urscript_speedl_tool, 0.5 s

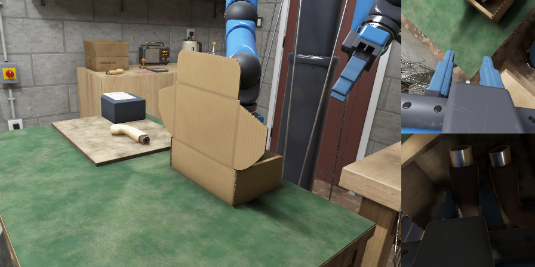R 107 317 700, 5 100 2, -95 5 -31, 34. L 289 118 641, -47 86 -22, 35 41 84, 40. Base. Camera 1179, 2 33 94, 100 -6 0

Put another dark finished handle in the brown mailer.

speedl(in_tool([-0.001, 0.003, 0.037, 0.00, 0.00, 0.00]), a=5) # right
rq_move(123) # right
speedl(in_tool([0.000, 0.000, 0.000, 0.00, 0.00, 0.00]), a=5) # left
rq_move(146) # left
set_base([0.000, 0.000, 0.000])
